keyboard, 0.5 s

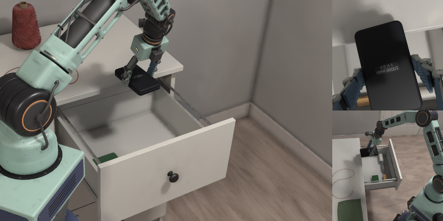R -31 939 1466, -20 94 26, 79 0 61, 86. Camera 1251, 4 59 81, 100 -6 0

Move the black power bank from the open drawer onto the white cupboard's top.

> a77 f2 w89 x10
